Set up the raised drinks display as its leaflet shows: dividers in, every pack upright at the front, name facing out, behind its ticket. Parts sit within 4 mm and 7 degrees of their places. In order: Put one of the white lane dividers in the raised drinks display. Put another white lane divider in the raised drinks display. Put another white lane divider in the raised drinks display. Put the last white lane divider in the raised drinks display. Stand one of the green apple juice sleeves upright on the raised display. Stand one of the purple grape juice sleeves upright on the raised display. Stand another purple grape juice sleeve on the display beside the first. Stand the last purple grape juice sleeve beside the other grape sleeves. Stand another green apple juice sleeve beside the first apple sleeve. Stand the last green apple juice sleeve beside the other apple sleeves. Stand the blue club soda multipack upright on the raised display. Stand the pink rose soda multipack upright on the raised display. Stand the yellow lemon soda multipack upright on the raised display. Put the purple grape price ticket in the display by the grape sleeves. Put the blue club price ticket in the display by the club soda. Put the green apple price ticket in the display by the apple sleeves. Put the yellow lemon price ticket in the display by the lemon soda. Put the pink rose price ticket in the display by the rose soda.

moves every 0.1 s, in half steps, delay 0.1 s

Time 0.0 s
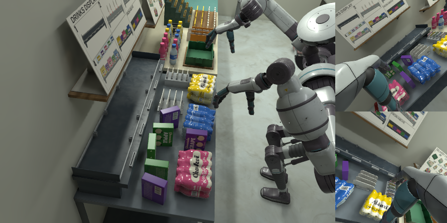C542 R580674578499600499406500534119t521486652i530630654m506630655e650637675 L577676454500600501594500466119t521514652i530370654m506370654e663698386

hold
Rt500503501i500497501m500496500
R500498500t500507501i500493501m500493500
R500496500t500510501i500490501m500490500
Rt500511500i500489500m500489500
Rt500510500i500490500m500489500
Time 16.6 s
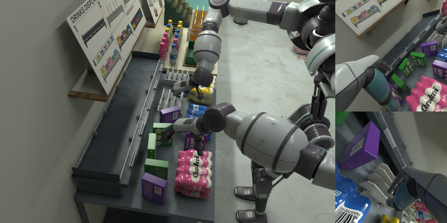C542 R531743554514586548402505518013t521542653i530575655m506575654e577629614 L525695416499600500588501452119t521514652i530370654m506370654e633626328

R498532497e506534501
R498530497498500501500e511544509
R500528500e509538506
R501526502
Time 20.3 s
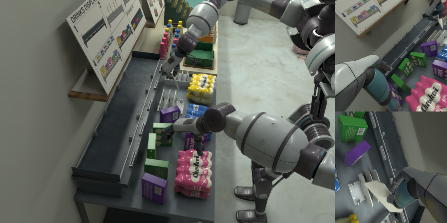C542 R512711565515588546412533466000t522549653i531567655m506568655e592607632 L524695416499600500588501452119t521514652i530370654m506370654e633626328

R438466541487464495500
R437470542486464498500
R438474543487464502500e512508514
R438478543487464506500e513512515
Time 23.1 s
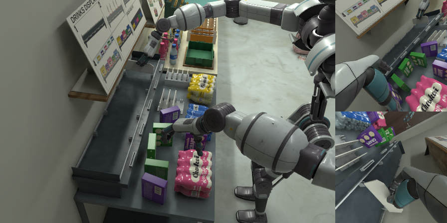C542 R468712593444582510484502401000t522549653i531567655m506568655e604640642 L524695416499600500588501452119t521514652i530370654m506370654e633626328

R501506502494496502500
R501512502497498502500
R499516498
R500520500
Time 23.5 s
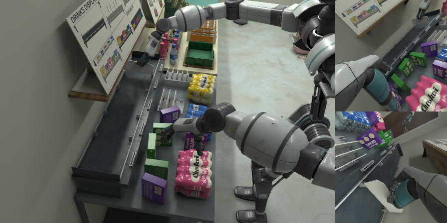C542 R468713593443582507486498401000t522549653i531567655m506568655e605643642 L524695416499600500588501452119t521514652i530370654m506370654e633626328

R502520499e498506497
R504518499499500498500e498504497
R504514499e499502498
R504514499499500496500
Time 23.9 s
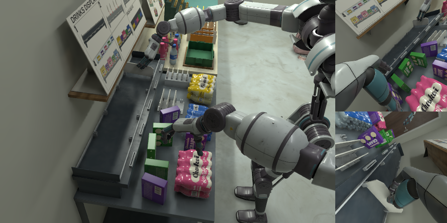C542 R468717593443582506486497401000t522549653i531567655m506568655e605644641 L524695416499600500588501452119t521514652i530370654m506370654e633626328

R500510500499500496500
R497506500498500494500
R497506500500500493500
R497506500501500494500
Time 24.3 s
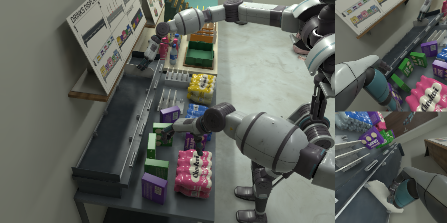C542 R468720593446584505486497401000t522549653i531567655m506568654e603645640 L524695416499600500588500452119t521514652i530370654m506370654e633626328

R497508502499500496500
R498508501
R500506500t505534484i497476488m501486492
hold
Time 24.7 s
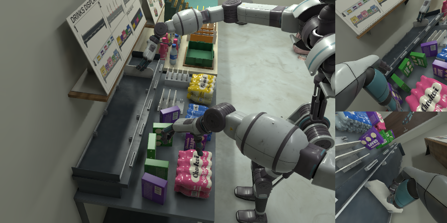C542 R467721593448585505485497401000t522549653i532567655m506567654e601646638 L525695416499600500588501452119t521514652i530370654m506370654e633626328

hold
Rt502518494i498487495m501493497
Rt500501500i499500500m501500500
Rt500499500i500501500m500501500
hold
Rt500500499i500501499m499501499
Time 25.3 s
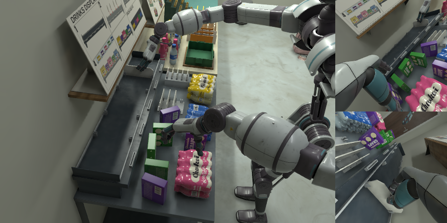C542 R468721593448585505485497401002t521547653i532568655m506569655e602646638 L525695416499600500588501452119t521514652i530370654m506370654e633626328

Rt501500500i500501500
Rt501496500i500505500m500505500
Rt500494500i499507500m500506500
Ri499505500
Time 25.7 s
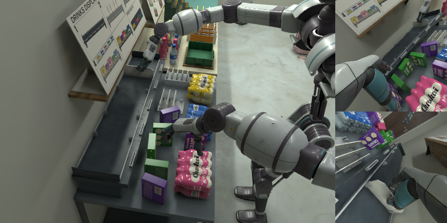C542 R468721593448585505486497401009t522544653i531572655m505573654e602646638 L524695416499600500588501452119t521514652i530370654m506370654e633626328

Rt499497500m500502500
Ri499500500
hold
Rt500501500
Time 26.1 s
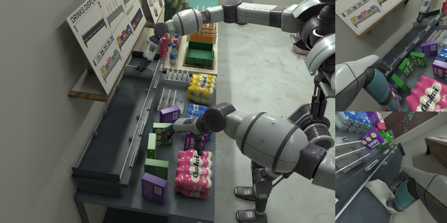C542 R468721593448585505486497401014t521540653i530575655m505575654e602646638 L524695416499600500588501452119t521514652i530370654m506370654e633626328

hold
hold
hold
R503480500
R507460500
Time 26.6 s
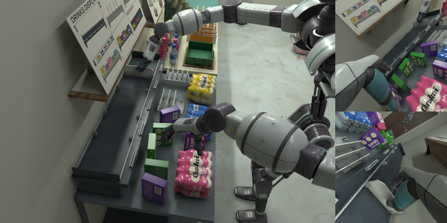C542 R468721593448585505486497401013t521541653i530575655m505575654e602645639 L524695416499600500588501452119t521514652i530370654m506370654e633626328

R518442495500506500500
R531444488499514498500e527448532
R533460482499524498500
R532480475500532500500
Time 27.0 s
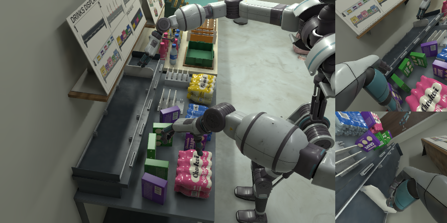C542 R472709592449586509478497402013t521541653i530575655m505575654e607635645 L524695416499600500588501452119t521514652i530370654m506370654e633626328

R529498472500532500500
R524498476498528501500e503434508
R526502477497526500500
R529502475499524498500e501462502
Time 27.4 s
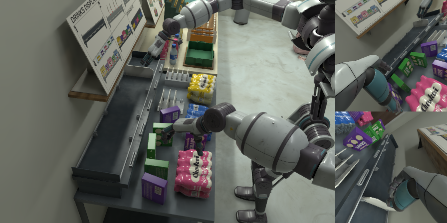C542 R478709587452585519457496410013t521541653i530575655m505575654e608622647 L524695416499600500588501452119t521514652i530370654m506370654e633626328

R531506474499524498500
R531508474497524500500e514526510
R536510468498528501500e521560512
R543514460498534501500e520572508
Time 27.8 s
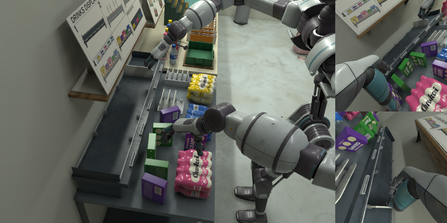C542 R485710581457586526442495419013t521541653i530575655m505575654e611627649 L525695416499600500588501452119t521514652i530370654m506370654e633626328

R547516455500538503500e510564500
R548518454500540503500
R552526452500540503500
R550524453500538503500
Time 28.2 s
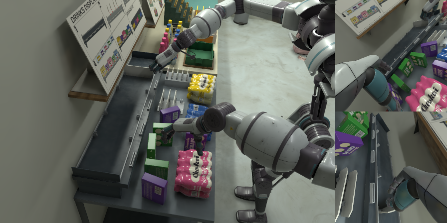C542 R496714572465587536422494438013t521541653i530575655m505575654e612639648 L525695416500600500588500452119t521514652i530370654m506370654e633626328

R551528455501538502500
R550530456501538502500e470542467
R548534454501538502500e464542462
R546534458501540502500e460544457
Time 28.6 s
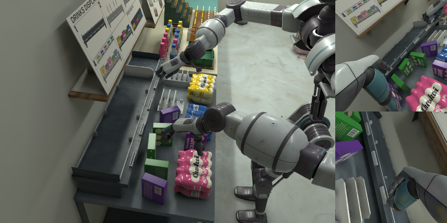C542 R507720563475586543408492462013t521541653i530575655m505575654e607648642 L525695416499600500588501452119t521514652i530370654m506370654e633626328

R545538459500540500500
R538534464500538500500
R533538467502538499500
R531542471502538499500
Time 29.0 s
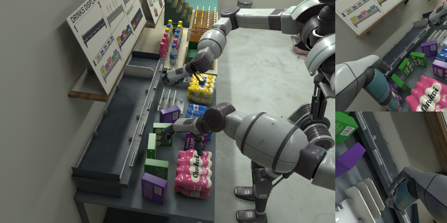C542 R516727555487587547401490490013t521541653i530575655m505575654e600659632 L524695416499600500588501452119t521514652i530370654m506370654e633626328

R524552478503530500500e473544451
R515562487503518500500e484538463
R507562493502508499500e493532473
R503550498e500524483
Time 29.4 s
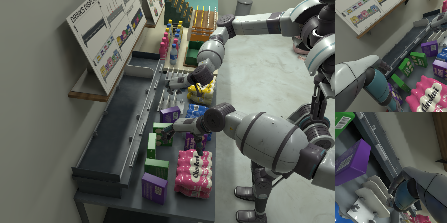C542 R521738552496587549401490509013t521541653i530575655m505575654e597668624 L524695416500600500588500452119t521514652i530370654m506370654e633626328

R500528500502500499500
hold
R502502499500500500500
hold
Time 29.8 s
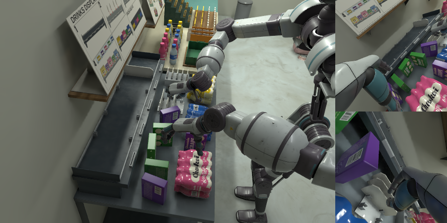C542 R521743551497586550401491509013t521541653i530575655m505575654e597669623 L524695416499600500588501452119t521514652i530370654m506370654e633626328

R501502502
R497510502499500498500
R495522503
R496530501500500497500
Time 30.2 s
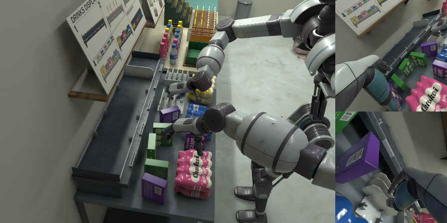C542 R521745552497587550401491510013t521541653i530575655m505575654e597670623 L525695416499600500588501452119t521514652i530370654m506370654e633626328

R497530500500500497500
R500528500
R501524502e500506497
R502516499e499500498
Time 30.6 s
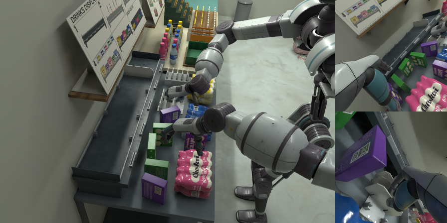C542 R520751552499587550401493510013t521541653i530575655m505575654e597673621 L524695416499600500588501452119t521514652i530370654m506370654e633626328

hold
hold
hold
Rt500501500i500499500m500499500
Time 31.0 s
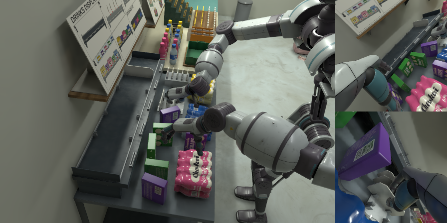C542 R520752552498587550401493510013t521541653i530575655m505575654e597673621 L525695416499600500588501452119t521514652i530370654m506370654e633626328

Rt500504500i500496500m500496500
Rt500505500i500495500m500495500
Ri500495500m500495500
Rt500504500i500495500m500495500
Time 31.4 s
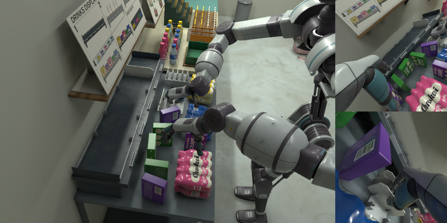C542 R520752552498587550401492510004t521546653i530570655m505570654e597673621 L524695416499600500588501452119t521514652i530370654m506370654e633626328

Rt500504500i500495500m500495500
Rt500499500m500498500
Rt501511496i500493497m501497498
Rt503525490i499485493m501494496
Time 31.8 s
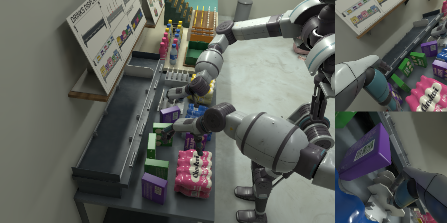C542 R520752552498587550401492510001t521546653i530567655m506567655e597673621 L525695416499600500588501452119t521514652i530370654m506370654e633626328

Rt505537482i499478489m501490494
Rt505535483
Rt505534484m501489494
Ri499477489
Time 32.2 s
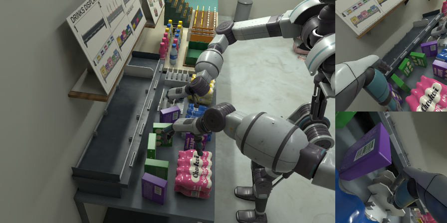C542 R520752552498587550401492510000t522549652i530567654m506567654e597673621 L524695416499600500588501452119t521514652i530370654m506370654e633626328

hold
hold
R500480500
R500458500
R500434500
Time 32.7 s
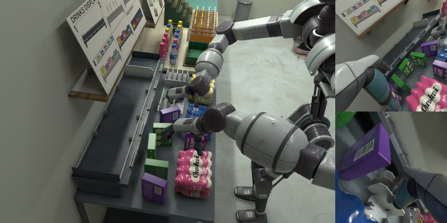C542 R520750552498587550401492510000t522549652i532566654m507567654e597671622 L524695416499600500588500452119t521514652i530370654m506370654e633626328

R500424500e493464517
R493412500500492500500e492452523
R487408502502482499500e497446527
R478420503502474499500e505446531
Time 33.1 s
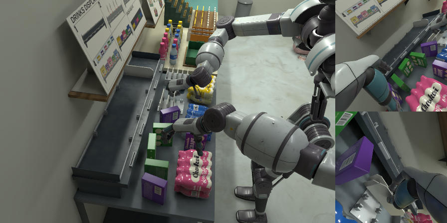C542 R519733552495587550400492505000t522549652i532566654m507567654e596662627 L525695416499600500588501452119t521514652i530370654m506370654e633626328

R471436503502468499500e508448533
R467448501502464499500e513454532
R462452505500462500500e516456533
R456452504501462502500e517456532
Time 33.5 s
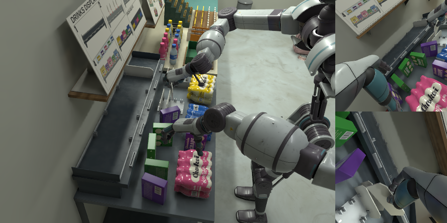C542 R513719552484586549402493481000t522549652i532566654m507567654e598652633 L524695416499600500588501452119t521514652i530370654m506370654e633626328

R455458505501462502500e515460529
R452460504501462502500e516460526
R450466505500462500500e513464522
R447466505498462501500e513464518
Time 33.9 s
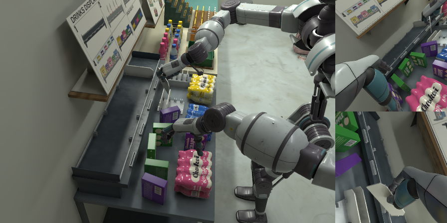C542 R502710552470585544411493454000t522549652i532566654m507567654e600643638 L525695416499600500588501452119t521514652i530370654m506370654e633626328

R446472506498462501500e509466516
R446474506498462501500
R447482508500462500500
R444484507500462503500
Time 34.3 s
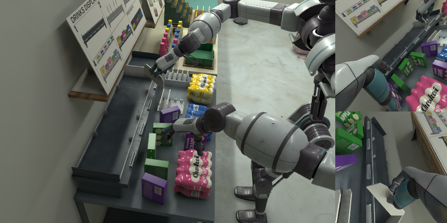C542 R491704553459584534427492432000t522549652i532566654m507567654e601636640 L525695416500600500588500452119t521514652i530370654m506370654e633626328

R446490506500462503500
R450496505498462501500e484452491
R453498506498462501500
R459502507498466501500
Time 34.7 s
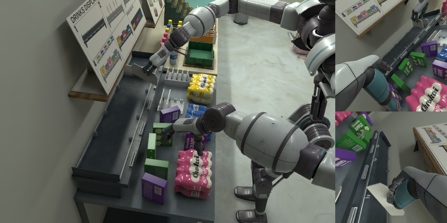C542 R479702553450584522449492414000t522549652i532566654m507567654e598626639 L524695416499600500588501452119t521514652i530370654m506370654e633626328

R466508507498472501500
R469506507498474501500e481486484
R472510505500474500500e489524488
R473516504500474500500e494560492
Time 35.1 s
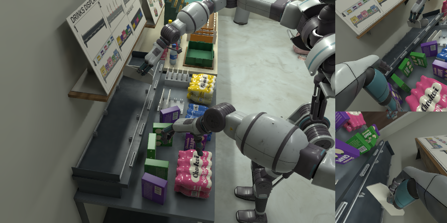C542 R472703554445583511468491406000t522549652i532566654m507567654e594624635 L524695416499600500588501452119t521514652i530370654m506370654e633626328

R477520502500474503500e499582491
R480524502500474503500e499588488
R482526503500478503500e497570482
R491534501498486501500e497548485
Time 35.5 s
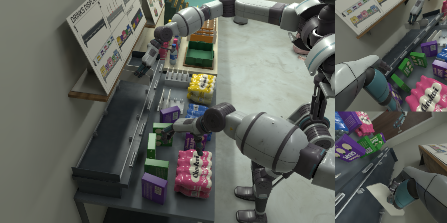C542 R467707555443582500487491401000t522549652i532566654m507567654e594640633 L524695416499600500588501452119t521514652i530370654m506370654e633626328

R494530499
R500520500
R502504499
hold
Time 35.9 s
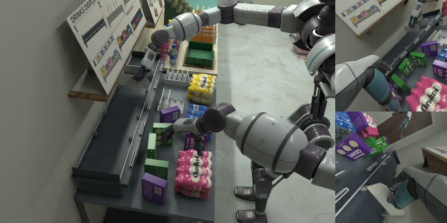C542 R466712555443582497491490401000t522549652i532566654m507567654e593644631 L524695416499600500588501452119t521514652i530370654m506370654e633626328

Rt505534484
hold
hold
R499504498501502502500
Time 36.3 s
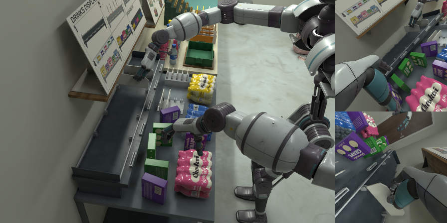C542 R466712555443582498491491401000t522549652i532566654m507567654e594644631 L524695416499600500588501452119t521514652i530370654m506370654e633626328

R500508497502504503500
R500512497
R502516499
R500522500
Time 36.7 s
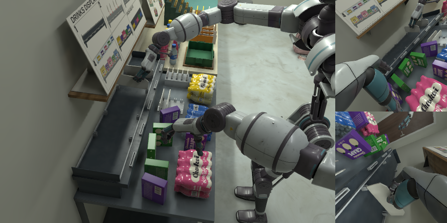C542 R466715554442581499489491401000t523549652i532566654m507567654e594645631 L525695416499600500588501452119t521514652i530370654m506370654e633626328

R500522500
R503518500
R506512498500500497500
R504508499499500496500
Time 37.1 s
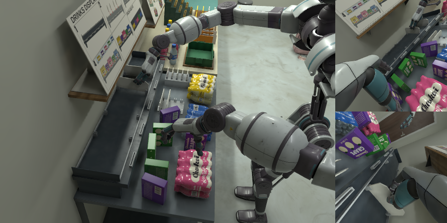C542 R467719554443582499489491401000t523549652i532566654m507567654e594647631 L524695416499600500588500452119t521514652i530370654m506370654e633626328

R500506500499500496500
R498508501500500493500
R496506501500500493500
R496506501499500496500e491496491
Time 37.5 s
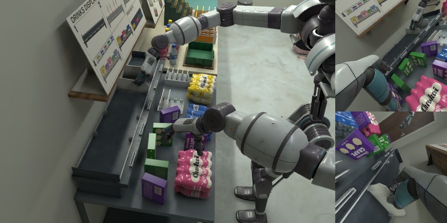C542 R466720554446584499488491401000t522549652i532566654m507567654e592648629 L524695416499600500588500452119t521514652i530370654m506370654e633626328

R496508501499500496500
hold
hold
hold
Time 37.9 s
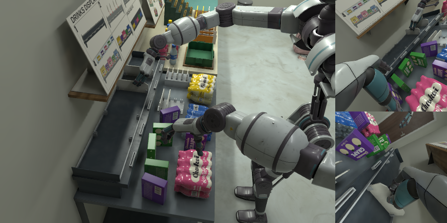C542 R465721554448585499488491401000t522549652i532566654m507567654e591647628 L525695416499600500588501452119t521514652i530370654m506370654e633626328

Rt505529487i497480490m500490495
Rt502513496i498492497m500496499
Rt500499500i501500500m500501500
Ri501501500
hold
Rt501500500i500501500m500501500
